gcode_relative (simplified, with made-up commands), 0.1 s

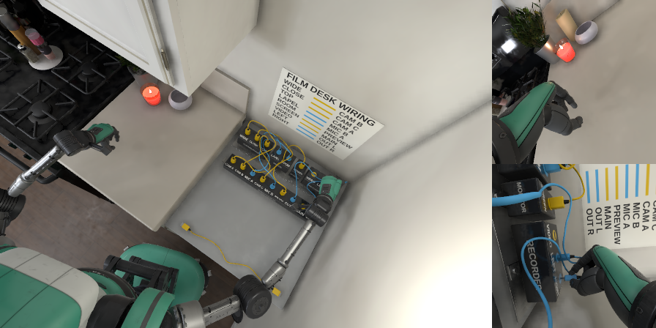R 652 -689 93, 37 -65 -66, 93 25 28, 0, tips 7 37 123, 17 55 126, 6 45 63, -10 44 56, -22 42 51. L 559 204 102, -1 0 -100, -100 0 1, 9, tips 15 -30 124, 15 -65 125, 6 -43 74, -10 -40 66, -21 -39 60. Base. Camera 268 -336 1028, 36 2 -93, 27 -96 8

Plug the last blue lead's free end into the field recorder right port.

T1 G91 G1 X-0.1 Y-0.4 Z-1.2
